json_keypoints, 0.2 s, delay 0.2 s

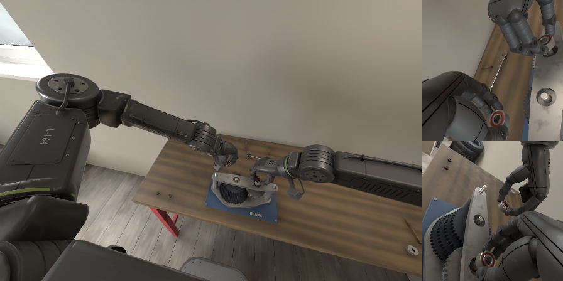R 416 -84 961, 0 0 -100, 44 90 0, 17, tips 12 24 104, 20 53 106, 5 53 105, -8 35 47, -18 35 43. L 462 33 962, 1 1 -100, -71 70 0, 17, tips 13 -24 104, 20 -54 105, 5 -53 105, -8 -35 47, -18 -35 43. Base. Camera 132 18 1424, 67 16 -72, 23 -97 0
{"right": {"points": [415.9, -83.9, 1081.4, 407.5, -100.2, 961.4, 423.8, -67.5, 961.4], "thumb": [12.4, 23.8, 104.5], "index": [20.1, 53.2, 105.6], "middle": [4.9, 52.7, 105.5], "ring": [-8.3, 34.9, 47.2], "little": [-18.2, 35.3, 42.9]}, "left": {"points": [461.0, 32.6, 1082.0, 449.0, 46.3, 962.0, 475.1, 20.5, 962.0], "thumb": [12.8, -24.3, 104.0], "index": [20.2, -53.8, 105.3], "middle": [5.4, -53.4, 104.7], "ring": [-8.2, -35.5, 46.8], "little": [-18.4, -35.1, 42.7]}, "base": [0.0, 0.0, 0.000]}

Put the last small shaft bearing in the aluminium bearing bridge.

{"right": {"points": [415.9, -83.6, 1081.5, 410.9, -93.2, 961.6, 420.5, -73.9, 961.5], "thumb": [13.2, 35.2, 101.5], "index": [19.0, 47.0, 103.7], "middle": [4.7, 47.6, 103.4], "ring": [-8.8, 34.3, 47.8], "little": [-17.8, 35.0, 42.8]}, "left": {"points": [455.8, 28.5, 1082.4, 448.2, 36.0, 962.4, 463.7, 20.1, 962.5], "thumb": [13.8, -35.2, 101.0], "index": [19.5, -48.5, 103.0], "middle": [5.2, -48.1, 102.8], "ring": [-8.3, -34.7, 47.4], "little": [-18.2, -35.2, 42.7]}, "base": [0.0, 0.1, 0.000]}
